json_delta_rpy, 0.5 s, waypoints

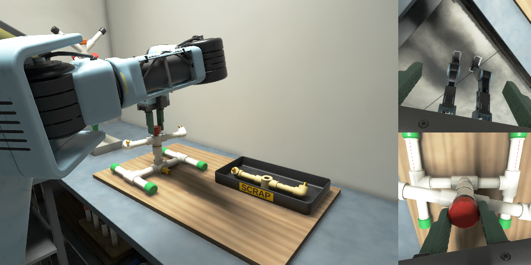R 553 -232 979, 0 0 -100, 92 -39 0, 37. L 352 99 1053, 0 0 -100, 0 -100 0, 110. Base. Camera -303 -540 1235, 94 17 -30, 17 -98 -4

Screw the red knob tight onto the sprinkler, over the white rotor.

{"right": {"position": {"x": 0.2, "y": 0.3, "z": 0.0}, "rotation": {"roll": 0.1, "pitch": 0.0, "yaw": -3.1}, "grip": 0.00}, "left": {"position": {"x": 0.3, "y": 0.0, "z": -0.2}}}
